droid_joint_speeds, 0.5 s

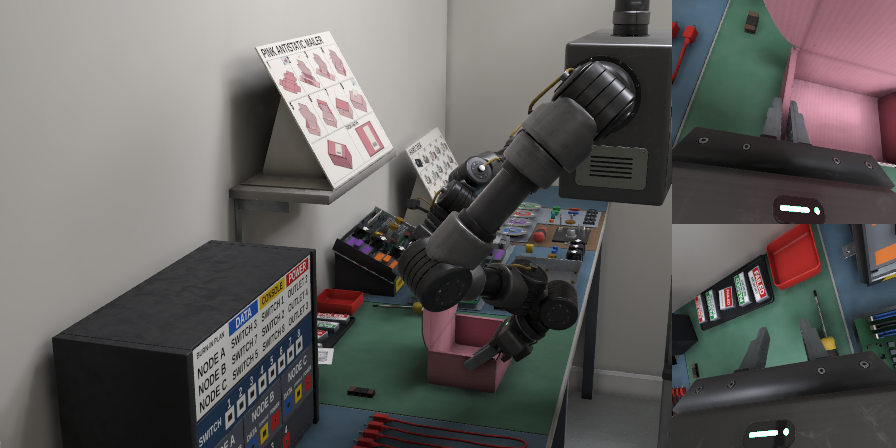R joints 47 41 -80 103 -28 -45 115, 551 -181 119, 56 25 -79, 4 -96 -28, 43. L joints 41 17 -124 115 -42 -112 166, 288 136 59, 75 4 -66, 5 -100 0, 9. Torso joints 927. Base. Camera -169 1807 814, 39 -88 -27, -91 -40 -1

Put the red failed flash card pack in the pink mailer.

[0.01, -0.04, 0.00, -0.03, -0.02, -0.02, 0.01, 0.61, 0.00, 0.02, 0.03, 0.03, 0.01, -0.01, -0.05, 0.73, 0.001, 0.000, 0.000, 0.000]
